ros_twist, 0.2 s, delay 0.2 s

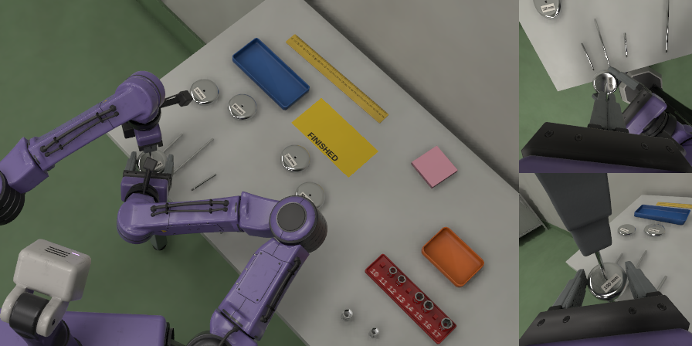R 529 -90 938, 87 -3 -50, -3 -100 0, 70. L 529 -90 1020, 0 0 -100, -95 -31 0, 5. Camera -253 -291 2643, 41 -2 -91, 4 -100 4

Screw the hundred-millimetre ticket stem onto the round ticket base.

right_twist: {linear: {x: 0.000, y: 0.000, z: 0.000}, angular: {x: 0.00, y: 0.00, z: 0.00}}
right_gripper: {position: 0.060}
left_twist: {linear: {x: -0.002, y: -0.003, z: 0.001}, angular: {x: -0.01, y: 0.00, z: -0.11}}
left_gripper: {position: 0.030}
